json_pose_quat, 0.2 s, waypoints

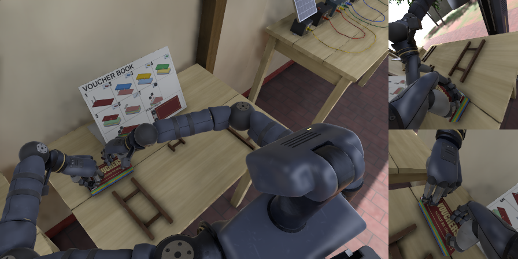R 522 235 55, -4 8 -100, 73 69 3, 36, tips 14 22 123, 21 73 125, 4 74 124, -12 75 122, -27 77 109. L 481 335 62, 1 -5 -100, 25 97 -4, 14, tips 14 -31 124, 23 -60 125, 7 -61 125, -10 -40 59, -21 -41 53. Base. Camera -34 313 928, 52 -37 -77, -47 -88 10
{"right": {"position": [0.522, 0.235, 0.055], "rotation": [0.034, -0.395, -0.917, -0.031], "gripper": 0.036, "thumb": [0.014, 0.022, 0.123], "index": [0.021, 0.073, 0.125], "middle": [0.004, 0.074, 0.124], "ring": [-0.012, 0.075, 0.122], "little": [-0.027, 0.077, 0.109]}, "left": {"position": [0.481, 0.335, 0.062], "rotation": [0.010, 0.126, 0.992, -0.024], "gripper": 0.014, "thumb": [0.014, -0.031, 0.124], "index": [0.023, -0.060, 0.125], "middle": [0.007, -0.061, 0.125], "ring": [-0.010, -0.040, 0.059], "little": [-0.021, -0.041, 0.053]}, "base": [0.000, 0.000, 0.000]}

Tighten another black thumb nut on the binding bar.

{"right": {"position": [0.523, 0.232, 0.031], "rotation": [0.035, -0.399, -0.916, -0.027], "gripper": 0.020, "thumb": [0.016, 0.027, 0.124], "index": [0.021, 0.070, 0.125], "middle": [0.004, 0.072, 0.125]}, "left": {"position": [0.485, 0.335, 0.060], "rotation": [0.011, 0.211, 0.977, -0.023], "gripper": 0.001, "thumb": [0.019, -0.065, 0.108], "index": [0.021, -0.044, 0.119], "middle": [0.005, -0.044, 0.117], "ring": [-0.010, -0.041, 0.057], "little": [-0.021, -0.041, 0.052]}}
